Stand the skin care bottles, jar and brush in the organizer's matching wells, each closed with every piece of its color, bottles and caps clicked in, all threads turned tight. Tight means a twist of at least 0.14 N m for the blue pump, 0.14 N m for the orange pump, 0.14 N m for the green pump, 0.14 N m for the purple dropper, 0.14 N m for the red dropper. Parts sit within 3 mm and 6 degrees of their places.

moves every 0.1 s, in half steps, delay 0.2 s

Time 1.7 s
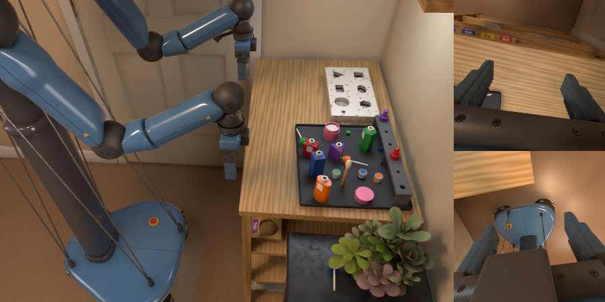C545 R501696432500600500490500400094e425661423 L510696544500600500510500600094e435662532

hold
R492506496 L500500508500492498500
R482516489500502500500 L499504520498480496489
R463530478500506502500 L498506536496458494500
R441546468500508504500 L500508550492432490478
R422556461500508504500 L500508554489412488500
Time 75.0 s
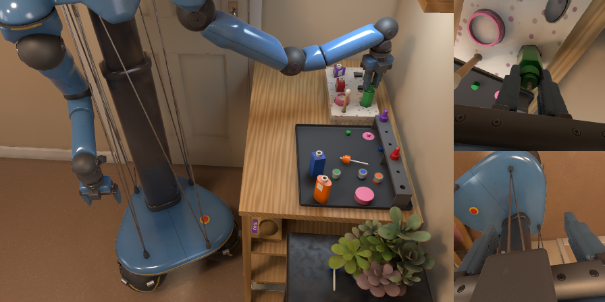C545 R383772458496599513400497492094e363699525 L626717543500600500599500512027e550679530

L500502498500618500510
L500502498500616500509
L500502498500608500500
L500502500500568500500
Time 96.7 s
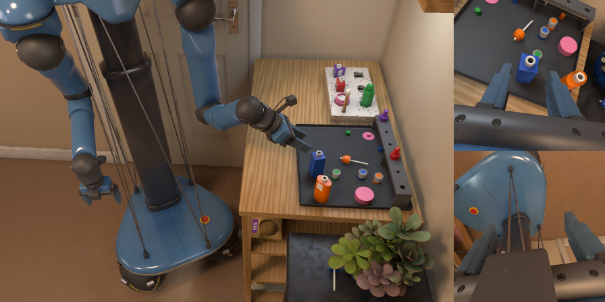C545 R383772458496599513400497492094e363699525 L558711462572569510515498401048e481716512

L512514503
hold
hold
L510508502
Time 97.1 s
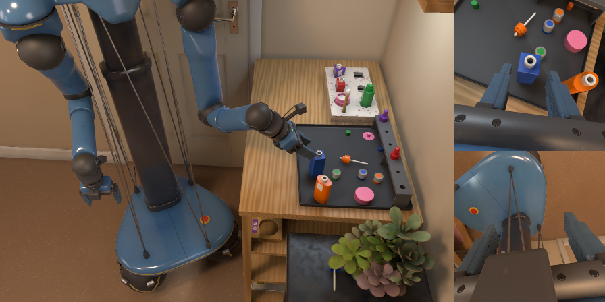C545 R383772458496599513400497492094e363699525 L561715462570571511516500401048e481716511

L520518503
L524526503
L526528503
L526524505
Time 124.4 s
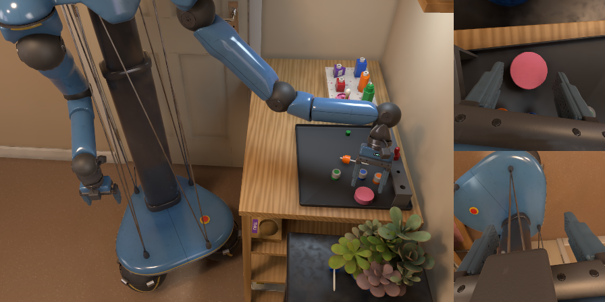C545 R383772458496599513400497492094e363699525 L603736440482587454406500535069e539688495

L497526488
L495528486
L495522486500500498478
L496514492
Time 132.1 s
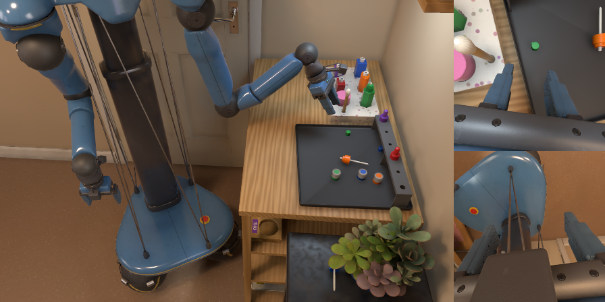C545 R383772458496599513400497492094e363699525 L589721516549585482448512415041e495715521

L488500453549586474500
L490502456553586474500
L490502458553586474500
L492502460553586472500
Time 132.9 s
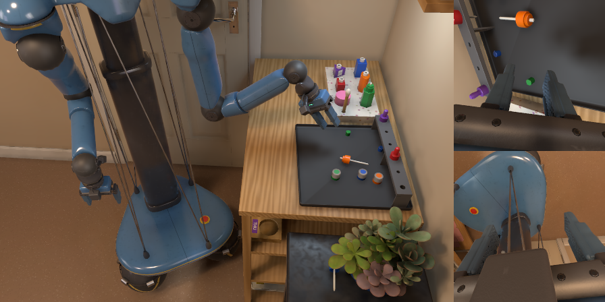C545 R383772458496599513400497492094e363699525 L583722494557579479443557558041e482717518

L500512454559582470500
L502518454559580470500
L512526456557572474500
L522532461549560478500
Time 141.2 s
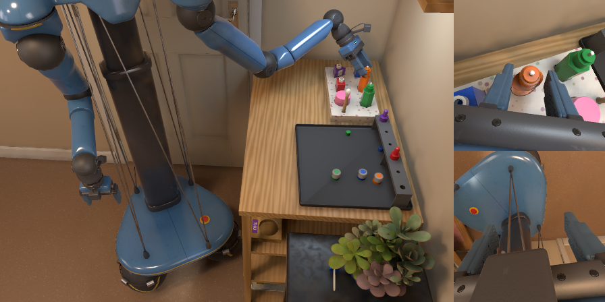C545 R383772458496599513400497492094e363699525 L628716566557573463447499415044e528694549

L500502500520454549500
L500502500518452557500
L500502500514452559500
L500502500508454554500
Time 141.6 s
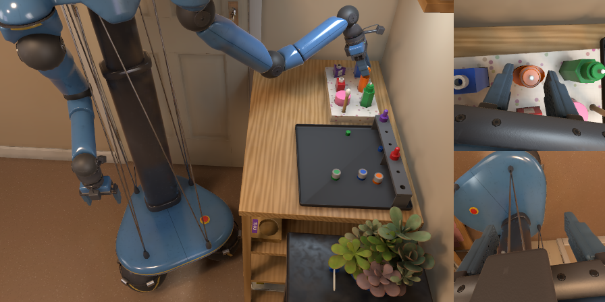C545 R383772458496599513400497492094e363699525 L628716566534594490477498403044e538687544

L498502500504464544500
L496500498501476530500
L498498498499488514500
L498498500500496504500
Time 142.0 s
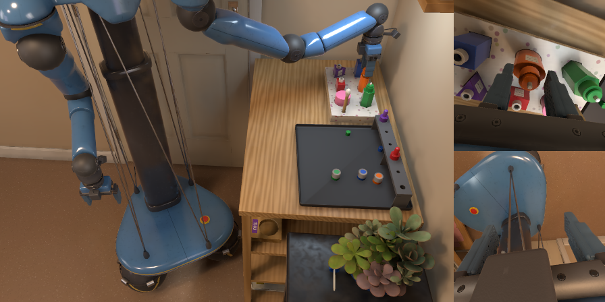C545 R383772458496599513400497492094e363699525 L628717566502600499506499400044e552671543

hold
hold
hold
L502500500502500500500
L502498500502500500475
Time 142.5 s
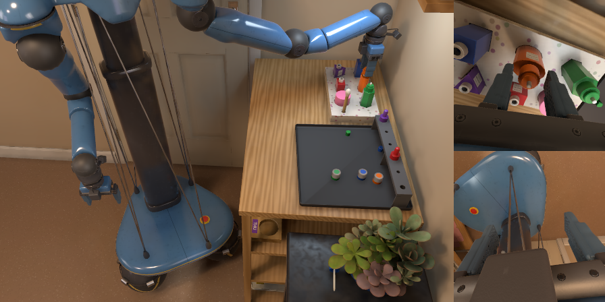C545 R383772458496599513400497492094e363699525 L628717566500600499508499400044e552670543

L502498500
hold
hold
hold
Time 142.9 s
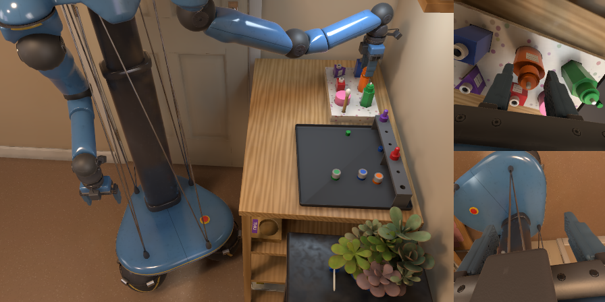C545 R383772458496599513400497492094e363699525 L628717566500600500508500400044e553669542

hold
hold
hold
L500500500500508500500
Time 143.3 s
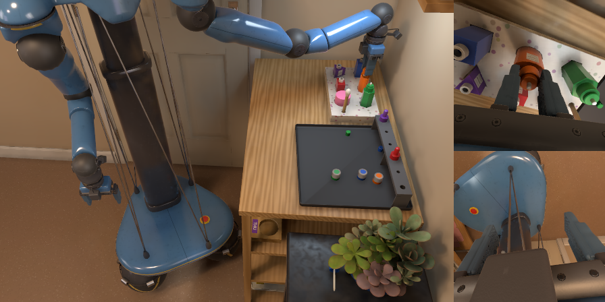C545 R383772458496599513400497492094e363699525 L628717566500600500508500400027e553669543

L500500500500550500500
L500502500500594500490
L500502500500612500500
L500502500500616500500
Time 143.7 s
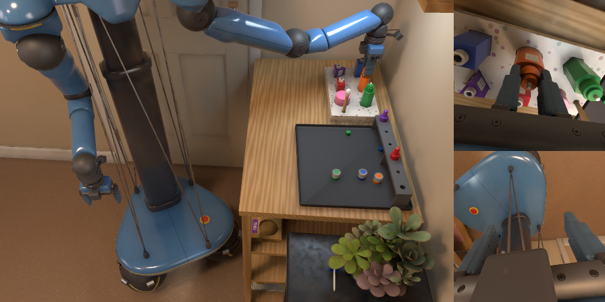C545 R383772458496599513400497492094e363699525 L628717566500600500491500400027e553669543

L500502500500616500500
L500502500500616500500
L500502500500618500500
L500502502500616500500
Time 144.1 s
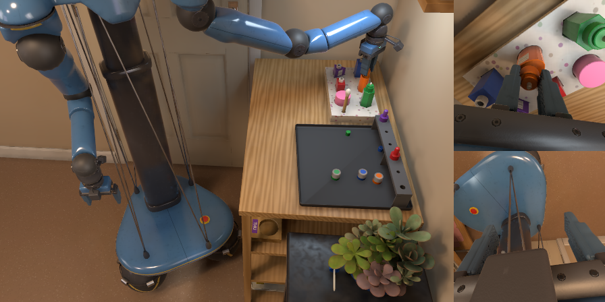C545 R383772458496599513400497492094e363699525 L628717566500600500412500453027e553669542

L500502502500616500500
L502502502500616500500
L502502502500616500500
L502502500502618500500
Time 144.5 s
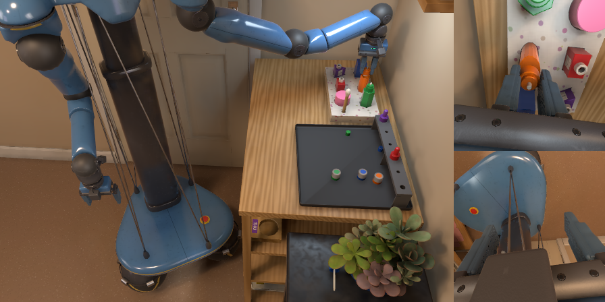C545 R383772458496599513400497492094e363699525 L628717566500600500408500540027e552669543

L502502500502618500500
L502502500500616500500
L502502500500616500500
L502502500500616500500
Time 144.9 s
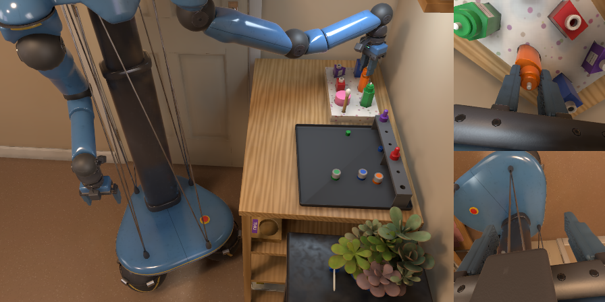C545 R383772458496599513400497492094e363699525 L628717566500600500474500597027e553669543

L502502500500616500500
L502502500500618500500
L502502500500616500500
L502502500500616500500
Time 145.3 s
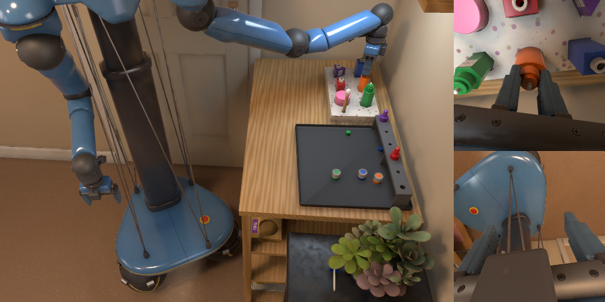C545 R383772458496599513400497492094e363699525 L628717566499600500550500587027e553669543

L500502500500616498500
L500502500500618498500
L502502500500618500500
L502502500500616500510
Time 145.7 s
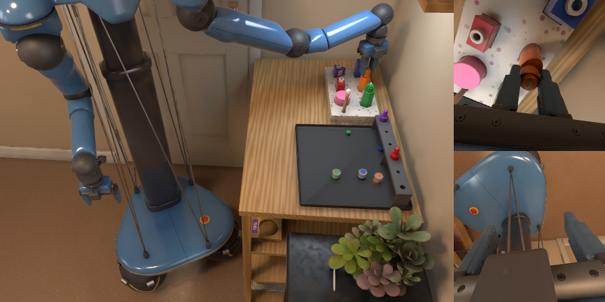C545 R383772458496599513400497492094e363699525 L628717566500600500599500516027e553669542

L500502500500616500509
L500502500500608500500
L500502500500566500500
L500500500500522500500
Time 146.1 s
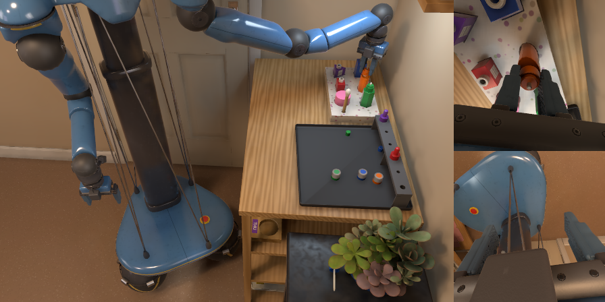C545 R383772458496599513400497492094e363699525 L628717566500600500574500432027e553669543

hold
hold
hold
hold
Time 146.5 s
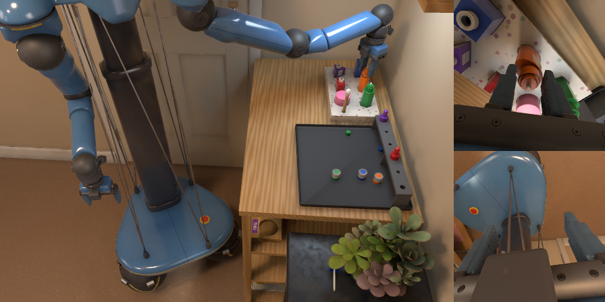C545 R383772458496599513400497492094e363699525 L628718566500600500551500414036e553669542

L500500500500450500500
L500500500500402500500
L500498500500386498500
L500498500500384498500
L500500500500384500500
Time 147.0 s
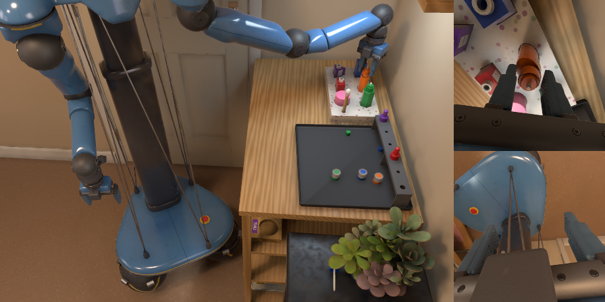C545 R383772458496599513400497492094e363699525 L628718566500600500585500447036e553669543

L500498500500382500500
L500498500500382500500
L500500500500384500500
L500500500500384500500
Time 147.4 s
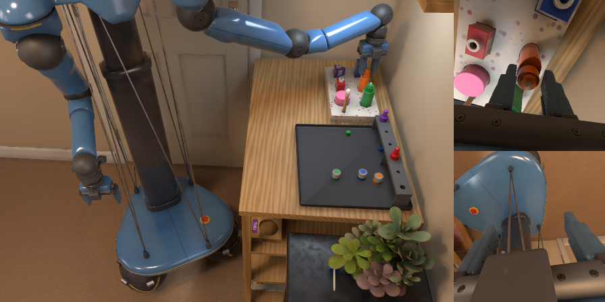C545 R383772458496599513400497492094e363699525 L628718566500600500597500523036e553669543

L498500500500384500500
L498498500500384500500
L500500500500384500500
L500500500500384500500
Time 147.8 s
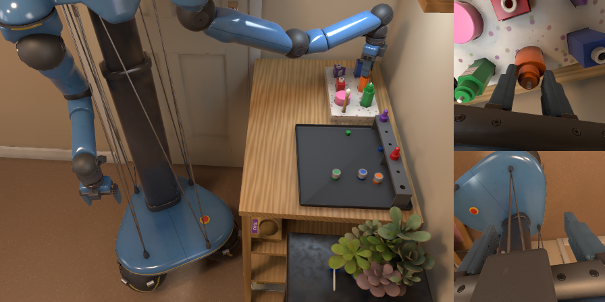C545 R383772458496599513400497492094e363699525 L628718566500600500533500595036e553669542

L500498500500384500500
L500498500500384500500
L500500500500384498500
L500500500500384498500
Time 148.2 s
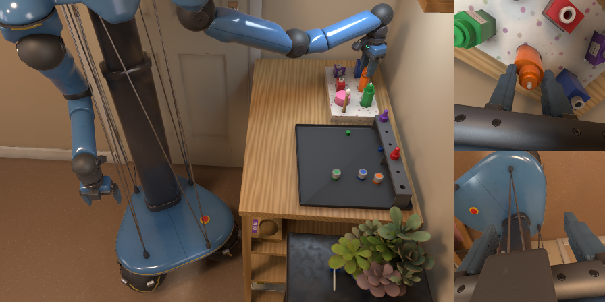C545 R383772458496599513400497492094e363699525 L628718566500600500456500590036e553669543

L500500500500384500500
L500498500500384500500
L500498498500384500500
L498500498500384500500
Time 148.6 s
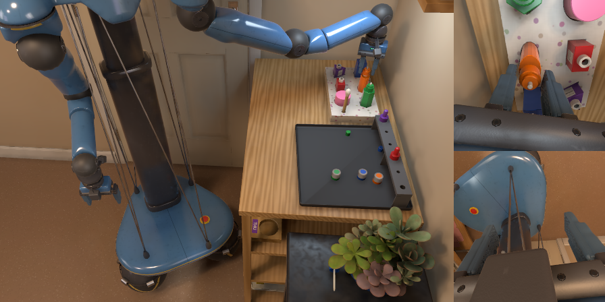C545 R383772458496599513400497492094e363699525 L628718566500600500401500511036e553669543

L500500500500382500500
L500500500500382500500
L500498500500384498483
L500498500500384498500
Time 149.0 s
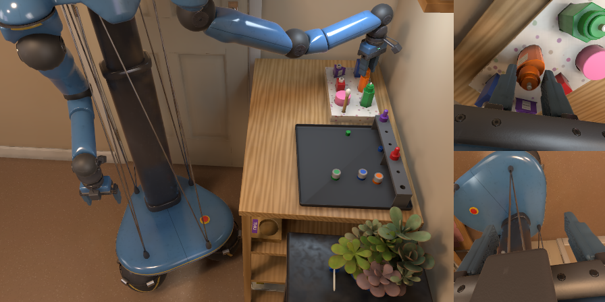C545 R383772458496599513400497492094e363699525 L628718566500600500430500429036e553669543

L500500500500392500500
L500498500500434500500
L498500500500478500500
hold
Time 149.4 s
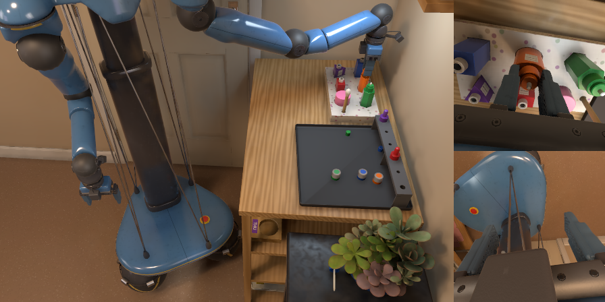C545 R383772458496599513400497492094e363699525 L628718566500600500498500400027e553669543

hold
hold
hold
L500500500500550500500
L500502500500600502500
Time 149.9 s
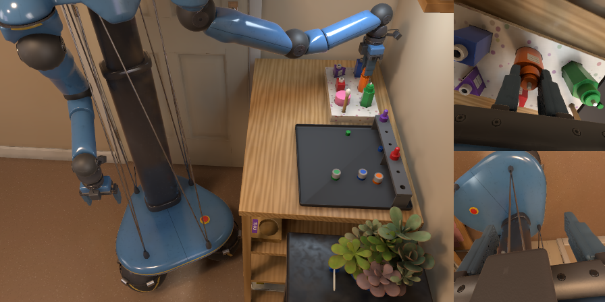C545 R383772458496599513400497492094e363699525 L628717566500600500508500400027e552670543

L500502500502616500500
L500502500500616500500
L500502500500616500500
L500502502500616500500
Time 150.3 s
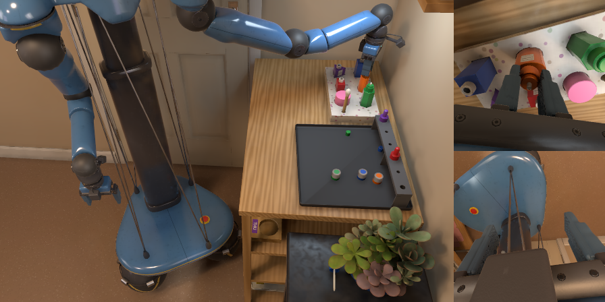C545 R383772458496599513400497492094e363699525 L628718566500600500441500420027e553669542

L500502502500616500500
L500502502500616500500
L500502500502616500500
L502502500502618500500
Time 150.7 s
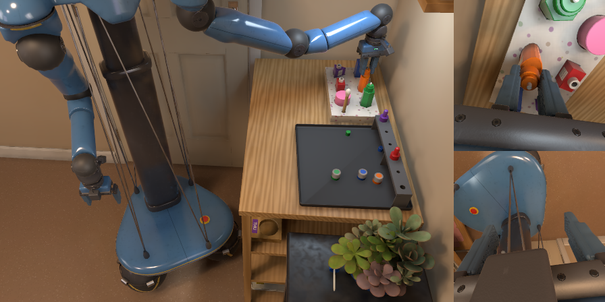C545 R383772458496599513400497492094e363699525 L628718566500600500400500496027e553669543

L502502500500616500500
L502502502500616500500
L502502502500616500500
L502502500500618500500
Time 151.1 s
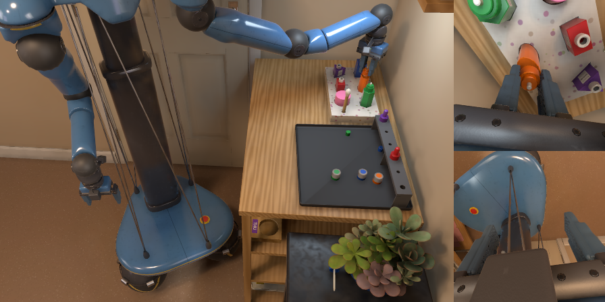C545 R383772458496599513400497492094e363699525 L628718566500600500434500575027e552669542

L502502500500618500500
L502502500500616500500
L502502500500616500500
L502502500500616500500
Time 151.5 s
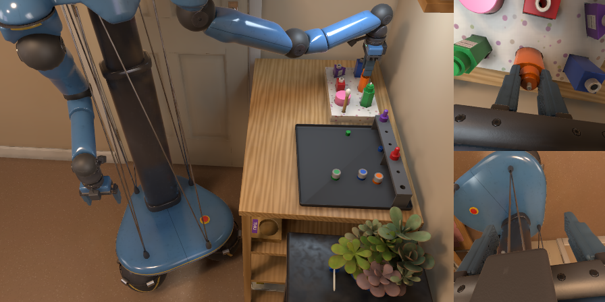C545 R383772458496599513400497492094e363699525 L628718566499600500518500598027e553669543

L502502500500616500500
L500502500500618498500
L500502500500616498500
L502502500500616500500
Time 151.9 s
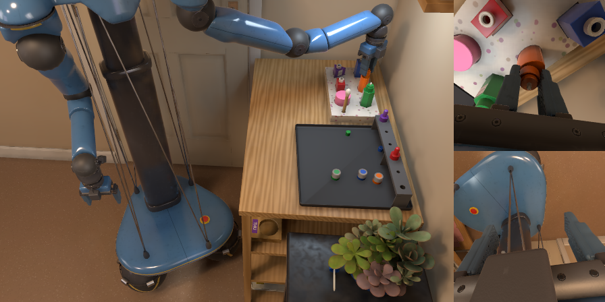C545 R383772458496599513400497492094e363699525 L628718566499600500588500547027e553669543

L502502500500616500500
L500502500500616500510
L500502500500616500509
L500502498500608500500
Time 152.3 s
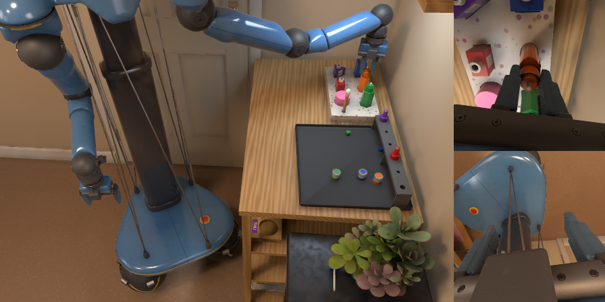C545 R383772458496599513400497492094e363699525 L628718566500600500592500461027e553669543

L500502498500568500500
L500500500
hold
L500498502500500500500
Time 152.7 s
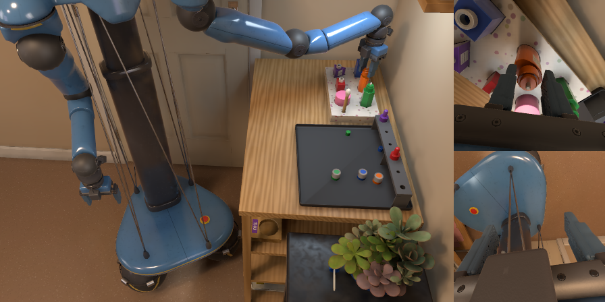C545 R383772458496599513400497492094e363699525 L628718566500600500551500414036e553669542

hold
L500500500
hold
hold
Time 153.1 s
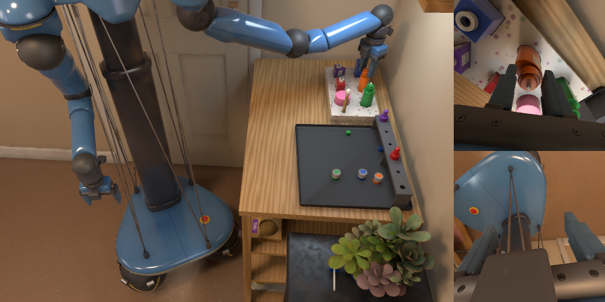C545 R383772458496599513400497492094e363699525 L628718566500600500550500414036e553669543

hold
L500498500500450500500
L500498500500400498500
L500500500500386498500
L498500500500384500500
